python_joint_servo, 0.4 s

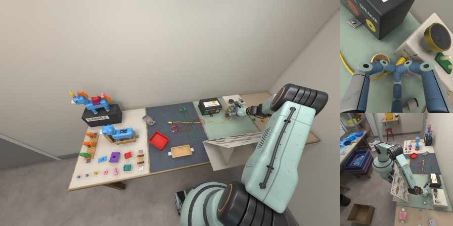R joints 49 61 79 71 44 -33, 523 -398 34, 62 21 -76, 31 -95 -1, 1, tips 0 -9 133, 6 3 129, -7 7 134. Torso joints 305. Base. Camera 44 196 748, 61 -11 -78, -18 -98 0
arm.servo_j([0.852, 1.058, 1.377, 1.236, 0.767, -0.569])
arm.gripper.move(0.001)
arm.move_thumb(0.000, -0.009, 0.133)
arm.move_index(0.006, 0.003, 0.129)
arm.move_middle(-0.007, 0.007, 0.134)
torso.move(0.305)
base.move(0.000, 0.000, 0.000)

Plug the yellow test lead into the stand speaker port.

arm.servo_j([0.852, 1.059, 1.376, 1.236, 0.766, -0.568])
arm.gripper.move(0.008)
arm.move_thumb(0.000, -0.016, 0.132)
arm.move_index(0.014, 0.008, 0.131)
arm.move_middle(-0.013, 0.007, 0.131)
